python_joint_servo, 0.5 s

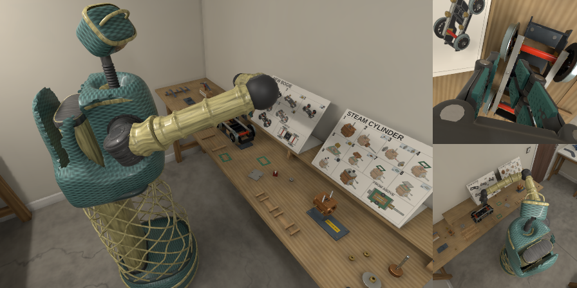R joints 112 15 69 104 -85 -63 -17, 699 152 185, 23 12 -97, -94 -23 -25, 27. Torso joints 725. Base. Camera 226 -985 883, 19 78 -60, 96 -26 -4
arm.servo_j([1.958, 0.260, 1.201, 1.815, -1.491, -1.100, -0.297])
arm.gripper.move(0.027)
torso.move(0.725)
base.move(0.000, 0.000, 0.000)

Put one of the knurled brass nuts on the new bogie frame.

arm.servo_j([2.010, 0.479, 1.119, 1.978, -1.638, -1.044, -0.326])
